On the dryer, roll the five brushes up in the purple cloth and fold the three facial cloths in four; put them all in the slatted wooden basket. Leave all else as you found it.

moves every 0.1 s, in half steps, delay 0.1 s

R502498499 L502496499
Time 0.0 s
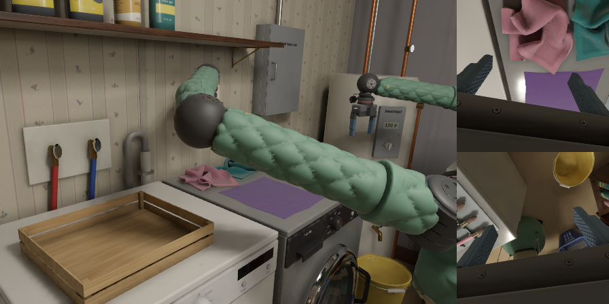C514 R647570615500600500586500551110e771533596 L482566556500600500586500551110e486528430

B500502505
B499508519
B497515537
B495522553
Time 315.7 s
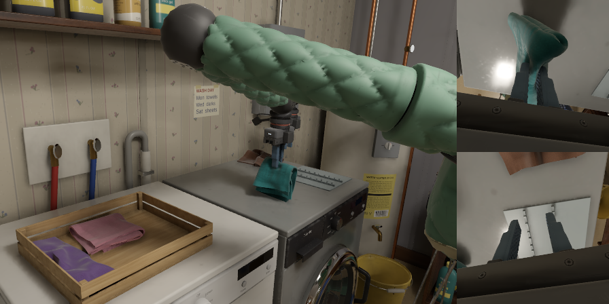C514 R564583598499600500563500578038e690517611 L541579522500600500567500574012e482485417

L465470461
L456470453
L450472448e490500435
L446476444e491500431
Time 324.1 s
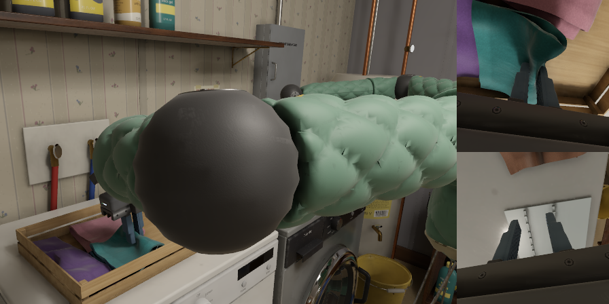C514 R564583598500600500563500578038e690517611 L450599427508599509564488576012e497515310

L514514511497500503500
L513512510496500504500
L512510508495500506500
L510510510493500507500
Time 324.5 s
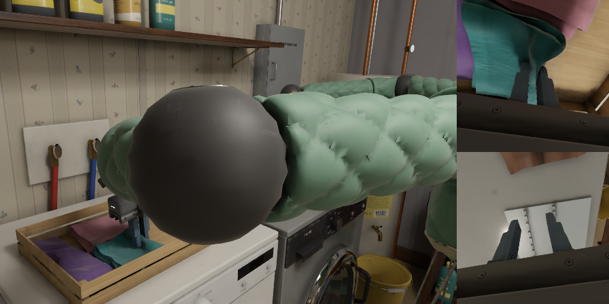C514 R564583598500600500563500578038e690517611 L452602430505600506564492576012e496515312

L509510508492500506500
L510508507492500506500e482500527
L507504504495500506500
hold
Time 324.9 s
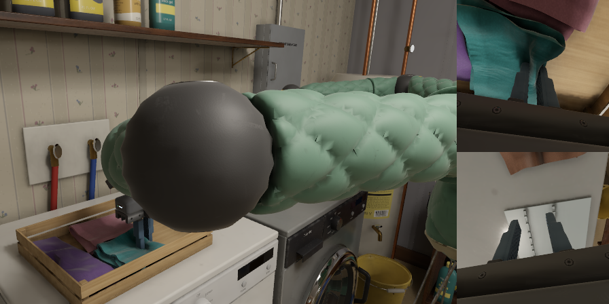C514 R564583598500600500563500578038e690517611 L453604431500600501564499576012e494515315

L503496500499500501497
hold
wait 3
L504498501500500500503
L506498505500500500513
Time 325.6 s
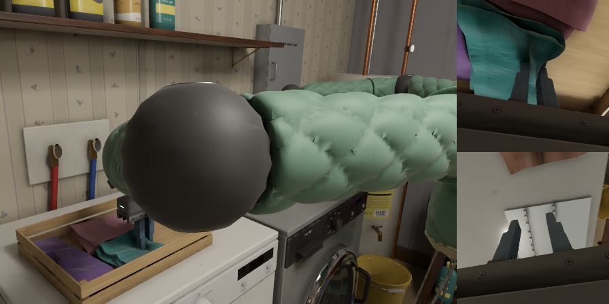C514 R564583598500600500563500578038e690517611 L453604431500600500564500576012e494515315

L507498507
L509498508500500500508
L509498505
L509496505500500500506
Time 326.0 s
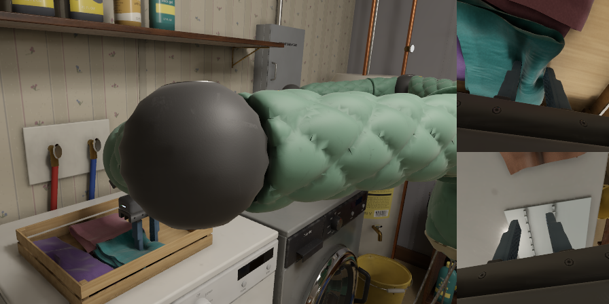C514 R564583598500600500563500578038e690517611 L454604432500600500564500576033e493515316

L509496505
L510498507500500500508
L510498507
L509498505500500500505
